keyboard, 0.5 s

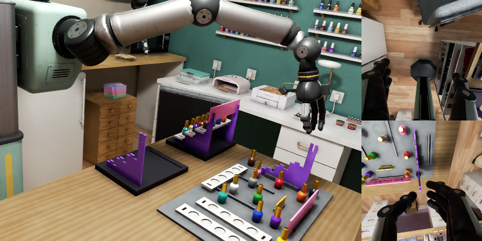R 453 305 927, 27 95 -13, 62 -7 78, 20, tips 0 -20 145, 23 18 147, 0 18 146, -23 18 146. L -189 240 1567, -1 100 0, 79 0 -62, 126, tips 0 76 145, 23 -74 147, 0 -74 147, -23 -74 147. Base. Camera 1397, 5 34 94, 99 -14 0

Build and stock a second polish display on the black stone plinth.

R> a2 f18 w1 x1 L> a1
